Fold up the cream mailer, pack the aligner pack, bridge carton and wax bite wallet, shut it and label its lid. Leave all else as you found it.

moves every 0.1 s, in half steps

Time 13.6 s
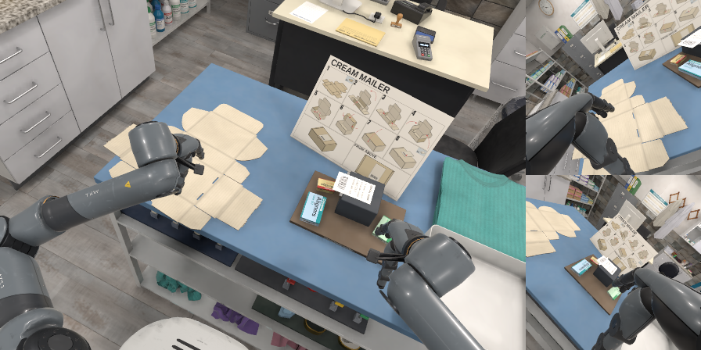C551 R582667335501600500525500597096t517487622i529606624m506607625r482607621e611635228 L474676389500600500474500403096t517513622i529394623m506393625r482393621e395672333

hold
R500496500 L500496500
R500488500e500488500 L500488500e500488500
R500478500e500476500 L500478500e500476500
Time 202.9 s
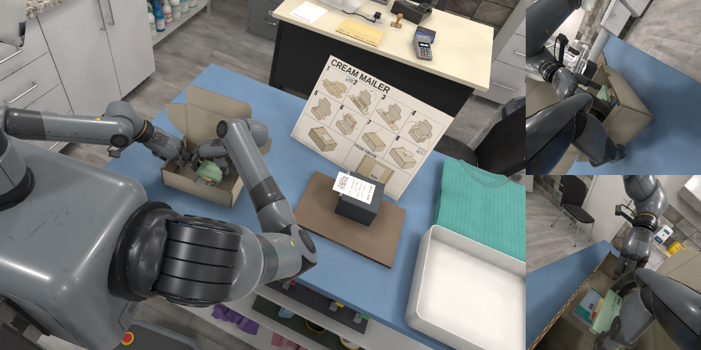C551 R487717423499600500406499535077t517497623i528591625m506590625r484590621e532663332 L457719432515593533404505529034t517479624i526428625m506429624r487460566e351648389

Rt500499500i500502500m500504500r500503500
Rt500499500i500503500m500505499r500503500
Rt500496500i501506500m500510499r499507500
Rt500494500m500515499r499509500 Lr500501504
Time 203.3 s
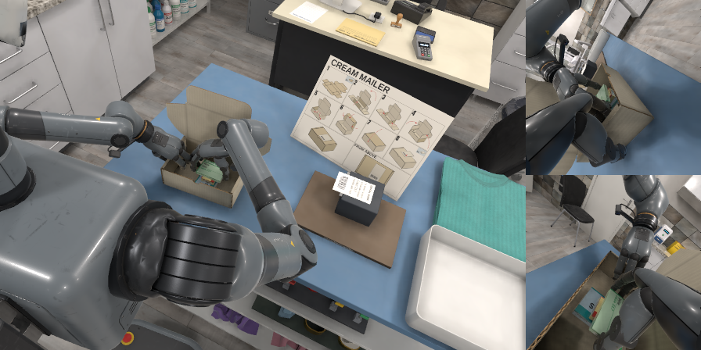C551 R487717423499600500406499535082t517494623i528595625m506591626r483595621e531663332 L457719432515593533404505529035t517479624i526428625m506428625r487460566e351648389

Rt500496500i501505500m500517498r499508500
Rt500499500i500504500m500516497
Rt500501501m500514497r500501500
Rm500513496
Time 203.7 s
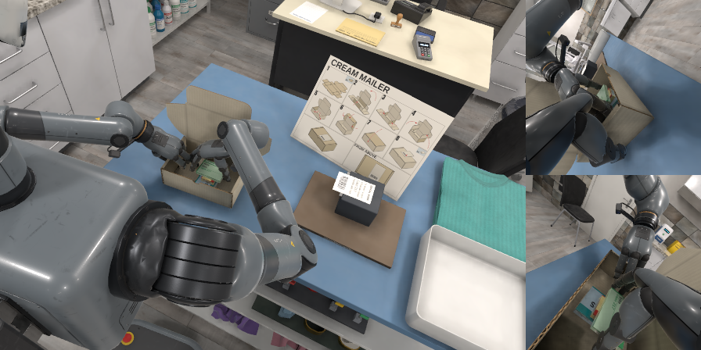C551 R487717422499600500406499535094t516490623i529602625m506599626r482602621e531663332 L457719432515593533404506529035t517479624i526428625m506428624r487460567e351648388

Rm500513496
hold
R487494494m500512497 Lr500501502
R486460493m500512497
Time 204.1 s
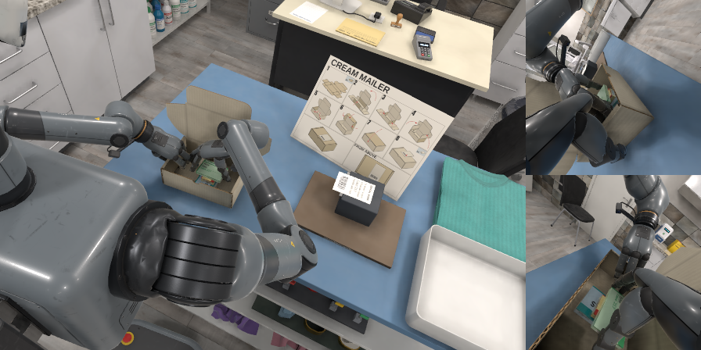C551 R488717422500600500407500536094t517491623i529602625m506601625r482602621e532663331 L457719431516593533404506529035t517479624i526428625m506428624r487460567e351648388

R486422490500494500500 Lr500500502
R498408482501498504500
R515416478500504514500 Lm500495501
R541432478498516526500 Lm500498501
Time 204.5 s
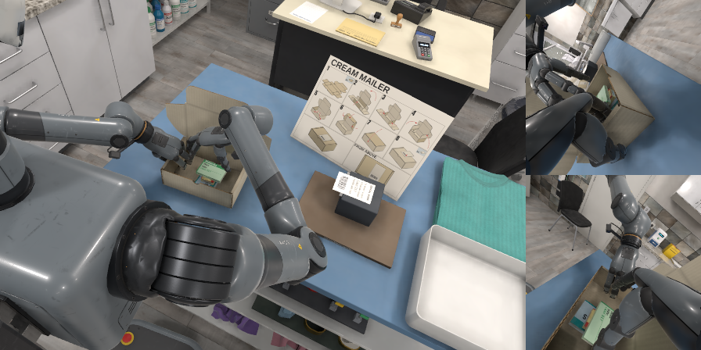C551 R487700419495600500407496537096t517491623i529601625m506612622r482602621e537660329 L457719431516593533404506529038t517479624i526428625m506421625r487461566e352648388

R561444479497528535500m500493502 Lm500505500
R568450476498534540500m500490503 Lm500507499
R570452475496536541500t500502501i500498500m500493502r500497500 Lr500499503
R570452475496536541500t500508501i499492500m500492501r501491500
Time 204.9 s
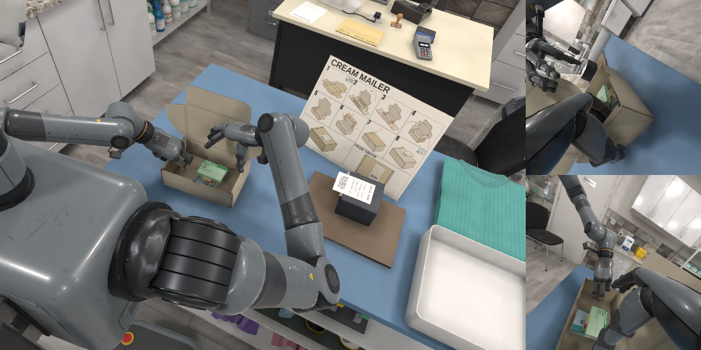C551 R499688414468595503423472558094t517492623i529601625m506604624r483601621e541662314 L458719431515593533404506528035t517479624i526428625m506427625r487461566e352649388

R571454477496534541500t500511500i499489499m500488500r501488500 Lm500501500
R572456479496534541500t500509499i499490499m500488500r501488500 Lr500499504
R570462483496536541500t500508499i499490500m500488500r501488500
R562472495498536540500t500511500i499487500m500488500r501488500
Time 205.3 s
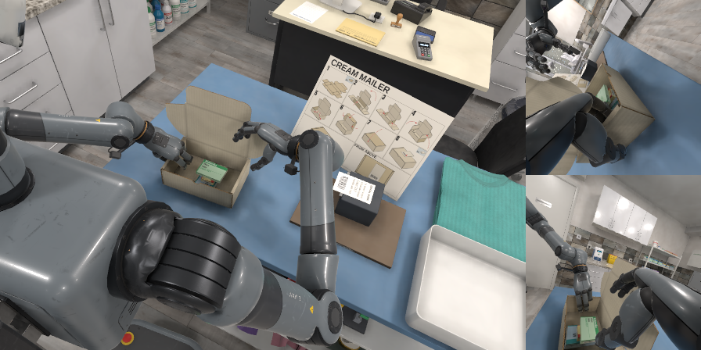C551 R513677410443581513453455576068t517504623i527587624m506591625r484586621e540664301 L458719431515593533404506528035t517479624i526428625m506428625r487460565e352649388

R553482508498536540500t500514500i499487500m500488500r501488500
R548492519496536541500t500512500i499488500m500488500r501488500 Lr500498505
R543498525496534541500t500510500i499490500m500488500r501490500
R539502530498534540500t500509500i500495500m500489500r500495500 L500518500
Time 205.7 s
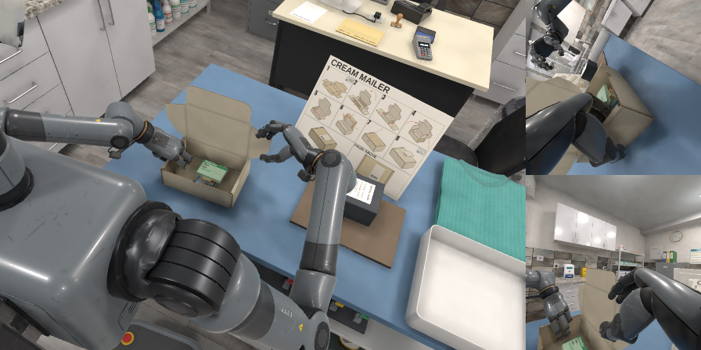C551 R522674412428564528485447584041t517517623i526573625m506577625r485573621e535669296 L457719431515593533404506528035t517479624i526428625m506428625r487460566e352649388

R538504532498536540500t500504500i500496500m500495500r500497500 L501524502
R539506534498536540500t500503500m500496500 L500528500
R539506537498534540500t500499500i500499500m500499500 L500532500r500499506
R537508538498534540500t500506499i500497499m500497499
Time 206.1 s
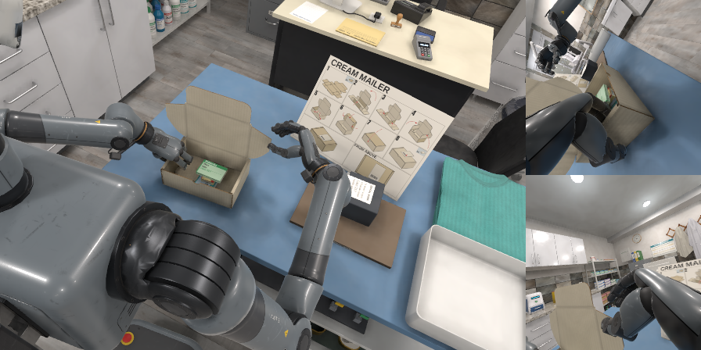C551 R530673420422538549528451583028t517523624i525568625m506569625r486568621e528674296 L458720431516593534404506528035t517479624i526428625m506428625r487459564e352649388

R533506536497534535500t500501500i500499500m500499500
R521506524498522523500t500505499i500497499m500498499 Lr500499508
Rt500499500i500501500m500501500
hold
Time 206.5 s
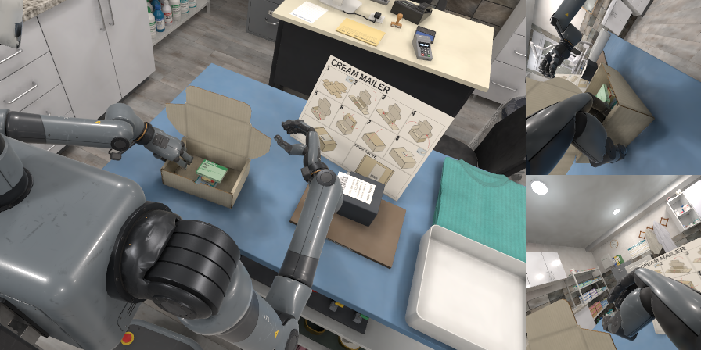C551 R535673425425525561549459577023t517527623i525566624m506567624r486568621e523676297 L458720431516593534404506528035t517479624i526428625m506428625r487459564e352649388

Ri500502501 Lr500499509
hold
Lr500499510
R503504508
Lr500499510
R503504508 Lr500499511
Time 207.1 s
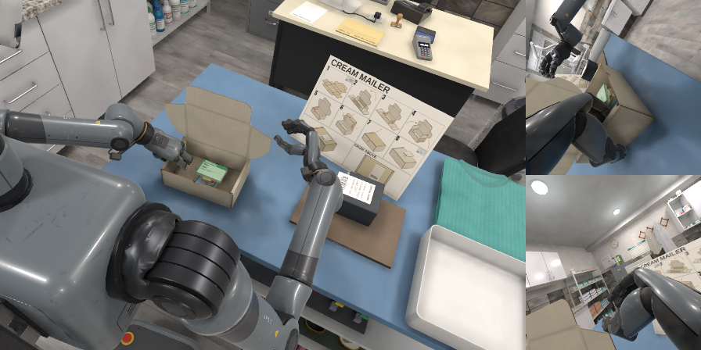C551 R535673425425525561549459577026t517525623i525568625m506568624r486568621e523676297 L458720431516593534404506528035t517479624i526428625m506428625r487460564e352649388

Lr500498511
hold
hold
R481502515
R456502524502498499500 Lr500497511
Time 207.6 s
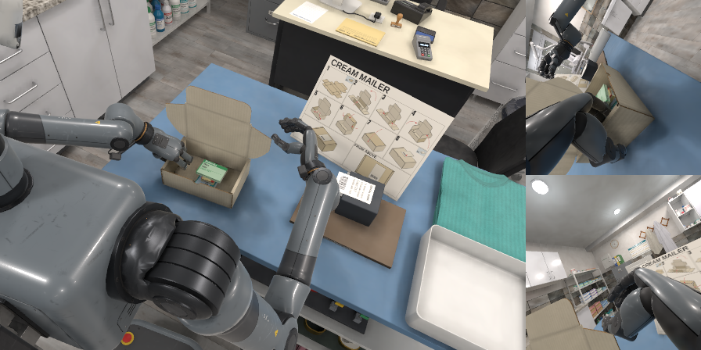C551 R533673426425525561549459577026t517525623i525568625m506568624r486568621e523676297 L458720431516593534404506528035t517479624i526428625m506428625r487461565e352649388

R446502526502498496500
R446502526502498496500
R448502527503498498500
R448502527503498498500
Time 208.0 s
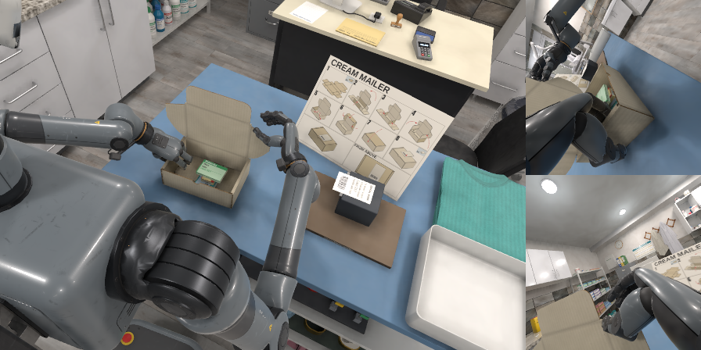C551 R519673431425525560546455576026t517525623i525568625m506568624r486568621e520678299 L458720431516593534404506528035t517479624i526428625m506428625r487461566e352649388

R448502527505498497500
R448500527505500497500
R447500525506498494500
R452502522507496493500
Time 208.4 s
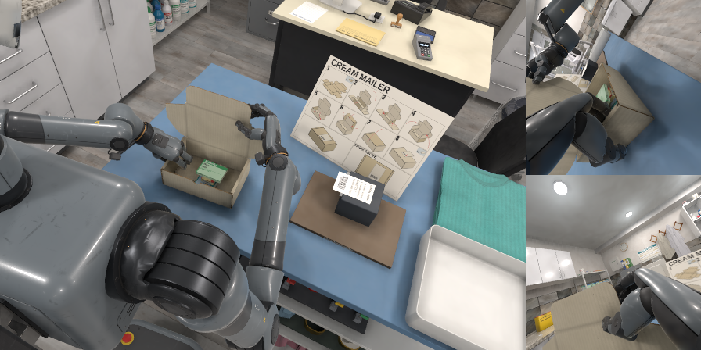C551 R506672436425526560543449575026t517525623i525568625m506568624r486568621e516679302 L458720431516593534404506528035t517479624i526428625m506428625r487461566e352649388

R474504515514494488500
R494502506522494483500
R506502501527492480500
R506504501528490477500
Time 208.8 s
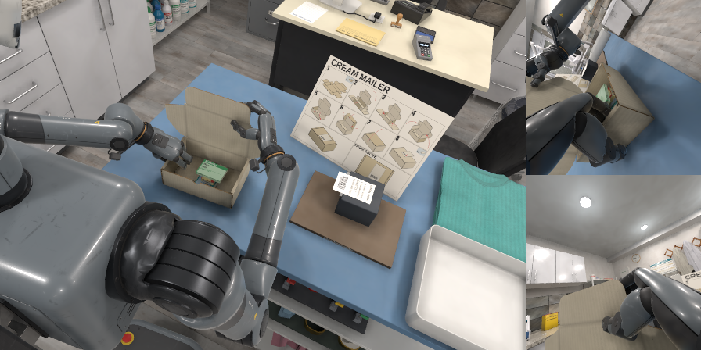C551 R504672436425526561531432567026t517525623i525568625m506568624r486568621e511681306 L458720431516593534404506528035t517479624i526428625m506428625r487461566e352649388

R506502501526490478500
R506502501527490480500e505496523
R506502501527490480500e518492519
R506502501526492478500t500501501
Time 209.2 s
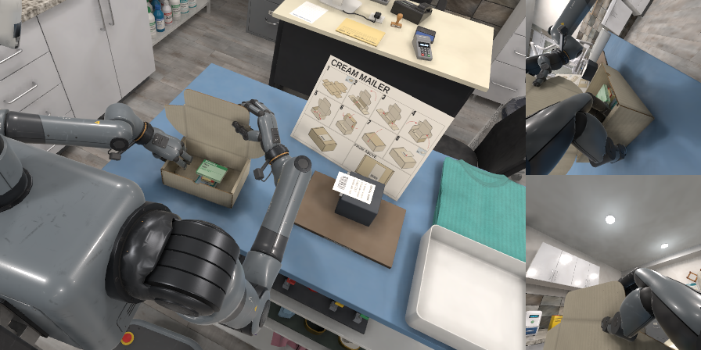C551 R504671435425526561513416552027t518524623i525568625m506568624r486568621e511680311 L458720431516593534404506528035t517479624i526428625m506428625r487461566e352649388

R504502499526492478500
R504502499526490478500t498502500
R503502501526490478500t498503499
R503504498528492477500t497503499
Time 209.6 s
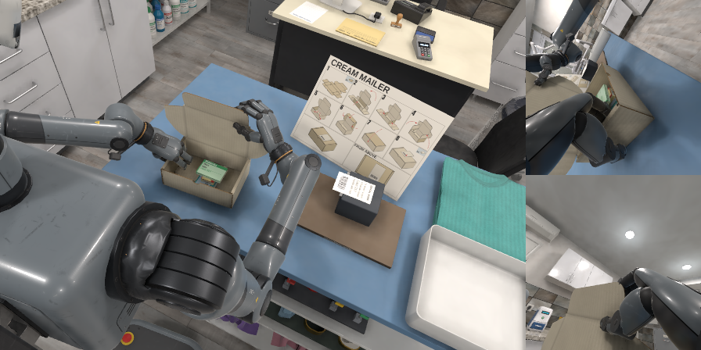C551 R504671433424526560497407537028t519523624i525568625m506568624r486568621e512679317 L458720431516593534404506528035t517479624i526428625m506428625r487461566e352649388

R502506496529492478500t497504499
R502510496528490477500t496504499i500500499
R503510498528492477500t495504499
R502510496528492477500t494504499
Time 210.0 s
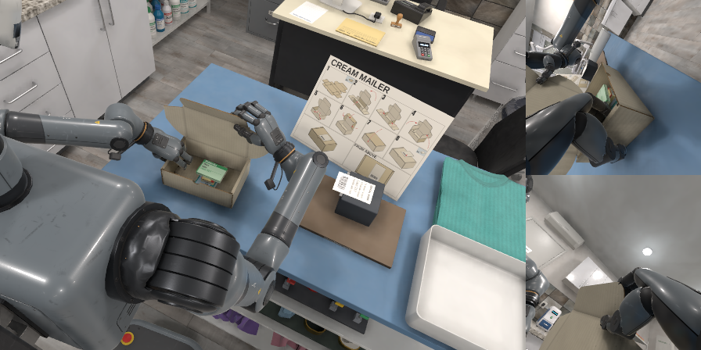C551 R504671431424525560480403515026t520526624i526569624m506568624r486568621e514677322 L458720431516593534404506528035t517479624i526428625m506428625r487461566e352649388

R502512496528492477500
R503516498528492477500t493502499i500499500
R503520498527492475500i500498500
R502524499527492475500t493499499i500497500e519486518 L500532500
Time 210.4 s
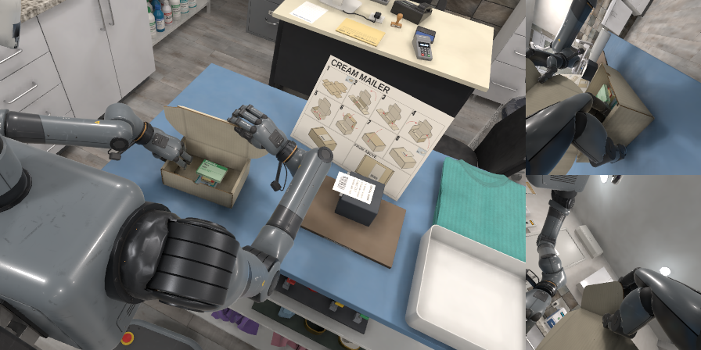C551 R503673428425525561461408490023t518531623i526572625m506568624r486568621e516674326 L458720431516593534404506528035t517479624i526428625m506428625r487460566e352649388

R503526501525490476500t493497500i500495500
R502528503525490476500t494495501
R502530506525492476500t495493501i499493499
R501530509525492476500t496491502i499492499
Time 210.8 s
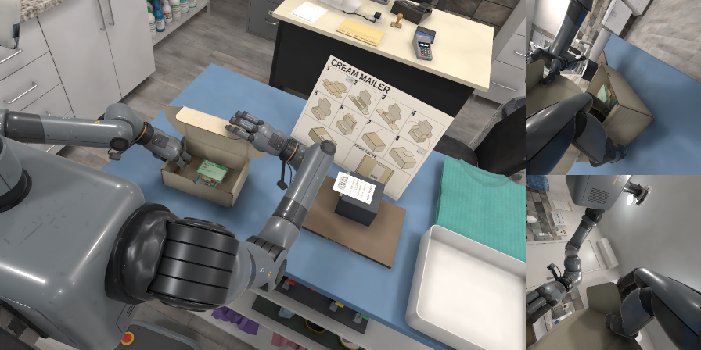C551 R503677427425525561449420469022t514531622i526571625m506568624r486568621e519671330 L458720431516592534404506528035t517479624i526428625m506428625r487460566e352649388

R502530511525490476500t497491502
R504530509525490476500t498490502i499493499
R505536511524492475500t499491501
R504538514523492477500t500492501
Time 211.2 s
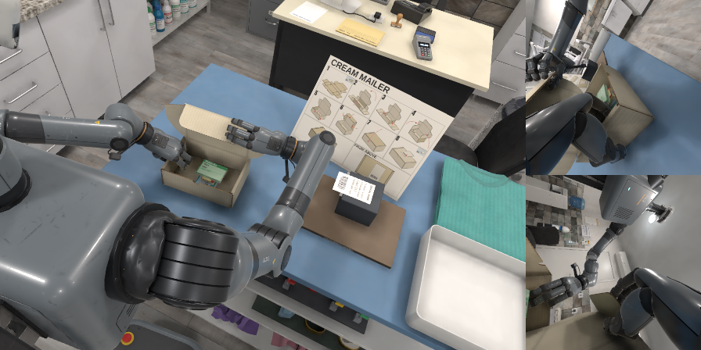C551 R503682428425525561439438450027t513524624i525567625m506568624r486568621e521667336 L458720431516592534404506528035t517479624i526428625m506428625r487460566e352649388

R505528511514494486500t501494500
Rt502497500
Rt502498500i500497499
Rt502500500i500498499
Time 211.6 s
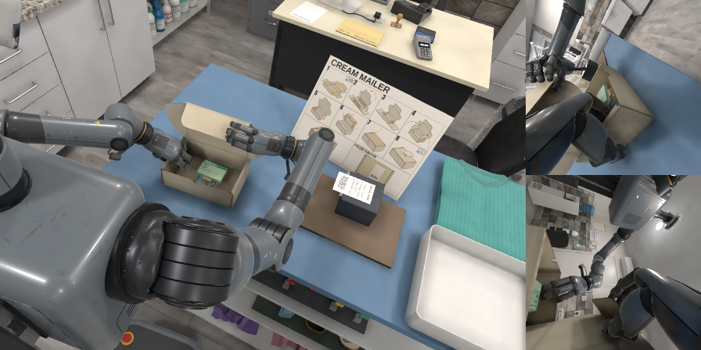C551 R503683428424525560438443446029t515521624i525566625m506568624r486568621e522666338 L458720431516592534404506528035t517479624i526428625m506428625r487460566e352649388

R503510508t502504500m500498501r500498500
R504514509498500497500t501506499i500497499m500500501r501494500
R505518511499500496500t501512498i499494499m500498500
R505518511501500497500t501515496i499491498m500497498
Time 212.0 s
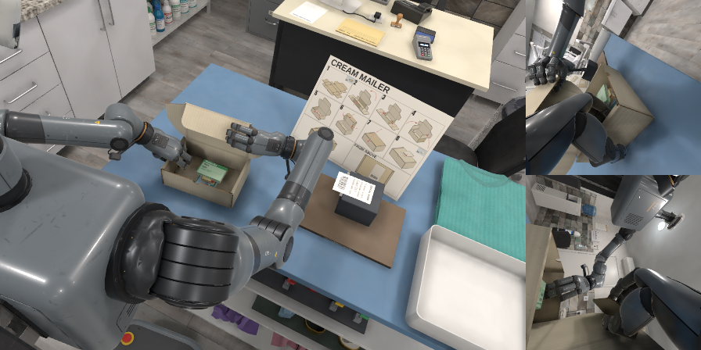C551 R503685429425526560437445445020t517530623i525565624m506567625r486563621e522665339 L458720431516592534404506528035t517479624i526428625m506428625r487460566e352649388

R505516511t501513496i499491498r500498500
Rt501510498i499491498m500497499r500497500
Rt501505499m500498500
Ri499493498m500497500r500497500
Rt500503499i499493498m500497500r500497500
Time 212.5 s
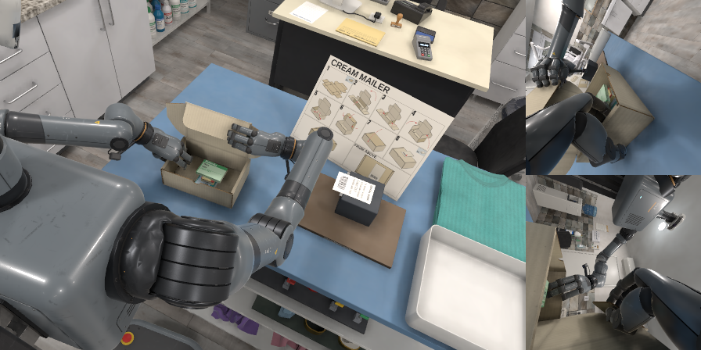C551 R503686429425526560437445445004t518541620i525560624m506562623r486559621e522664340 L458720431516592534404506528035t517479624i526428625m506428625r487460566e352649388

Rt500501500
Rt500500501i500495499r500498500
Rt500497501i500496499
Rt500496501i500498500m500501501
Rt499496501
R506506506497502502500t499496501
